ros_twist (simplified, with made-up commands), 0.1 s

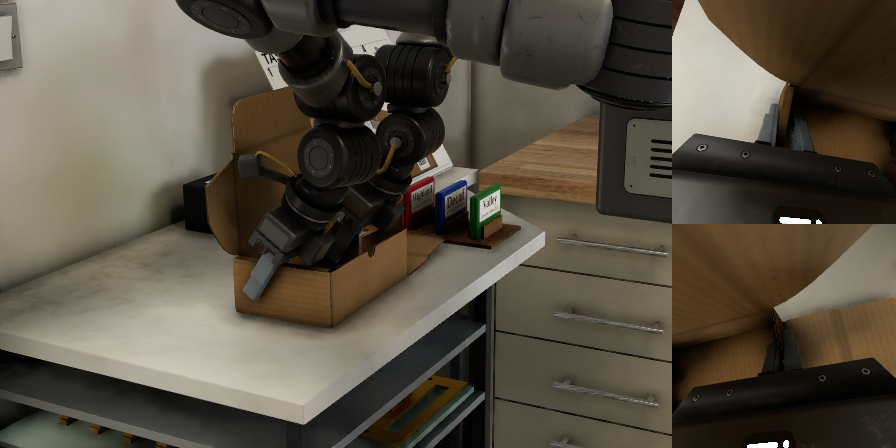R 580 -62 934, 55 2 -84, 4 -100 0, 2. L 562 143 951, 56 3 -83, 7 -100 0, 16. Camera -226 1183 1403, 52 -81 -28, -84 -54 -3

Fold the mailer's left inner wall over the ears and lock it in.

right_twist: {linear: {x: 0.000, y: 0.000, z: 0.000}, angular: {x: 0.00, y: 0.00, z: 0.00}}
right_gripper: {position: 0.000}
left_twist: {linear: {x: 0.001, y: 0.004, z: 0.014}, angular: {x: 0.00, y: 0.00, z: 0.00}}
left_gripper: {position: 0.012}
